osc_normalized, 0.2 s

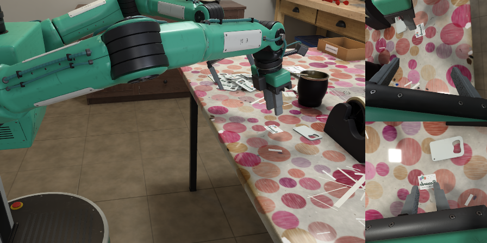R 791 -207 827, 26 6 -96, 20 -98 -1, 28. L 728 -72 871, 32 -51 -80, -88 16 -46, 101. Camera 392 -1000 1211, 16 88 -45, 98 -18 0

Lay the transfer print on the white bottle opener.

[0.015, 0.000, -0.084, 0.000, 0.000, 0.000, 0.49, 0.000, 0.000, 0.000, 0.000, 0.000, 0.000, -0.84]
